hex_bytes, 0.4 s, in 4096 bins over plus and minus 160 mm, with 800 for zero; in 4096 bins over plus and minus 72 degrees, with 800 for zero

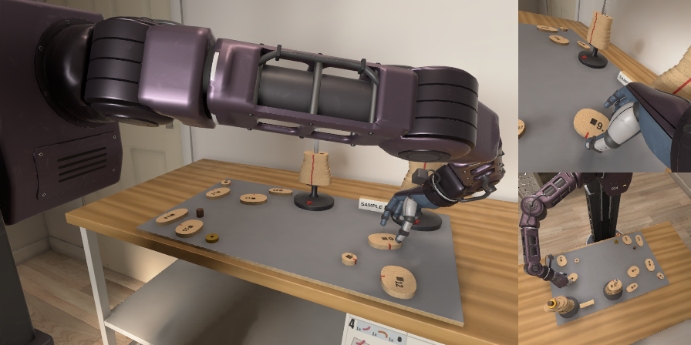R 274 317 593, -37 93 -3, -5 1 100, 39, tips 13 3 105, 12 74 105, 5 36 62, -8 34 55, -18 33 50. Base. Camera 360, 0 31 95, 100 1 0

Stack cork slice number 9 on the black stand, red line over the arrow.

7D77FE8AF7F980080B9BE8008198008017DA800800800800800800800800800800800800800
